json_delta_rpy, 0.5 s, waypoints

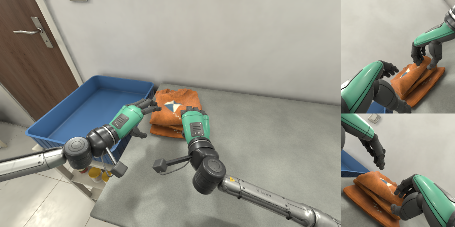R 539 -34 866, 71 7 -70, 70 7 71, 24, tips 15 27 124, 21 66 125, 4 66 125, -12 66 122, -27 68 109. L 530 82 876, 58 -41 -71, -57 42 -71, 89, tips 15 5 125, 21 -99 126, 4 -99 125, -13 -99 122, -28 -99 105. Base. Head 2 32. Camera 190 3 1239, 73 3 -69, 3 -100 -1

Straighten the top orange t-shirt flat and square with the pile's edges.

{"right": {"position": {"x": 9.4, "y": 1.4, "z": -9.9}, "grip": 0.10, "thumb": {"thumb_x": 0.1, "thumb_y": 6.5, "thumb_z": 0.0}, "index": {"index_x": 0.0, "index_y": -9.4, "index_z": 0.1}, "middle": {"middle_x": 0.0, "middle_y": -9.4, "middle_z": 0.0}, "ring": {"ring_x": 0.0, "ring_y": -11.3, "ring_z": -0.5}, "little": {"little_x": -0.3, "little_y": -9.6, "little_z": 0.0}}, "left": {"position": {"x": 0.1, "y": 0.0, "z": 0.0}, "thumb": {"thumb_x": 0.2, "thumb_y": -0.8, "thumb_z": 0.0}, "index": {"index_x": -0.1, "index_y": 0.8, "index_z": 0.0}, "middle": {"middle_x": 0.0, "middle_y": 0.6, "middle_z": 0.0}, "ring": {"ring_x": 0.0, "ring_y": -0.2, "ring_z": 0.0}, "little": {"little_x": 0.1, "little_y": -0.1, "little_z": 0.0}}, "base": {"forward": 0.0, "left": -0.1, "turn_left": 0.0}, "head": {"pan": 0.2, "tilt": 0.1}}
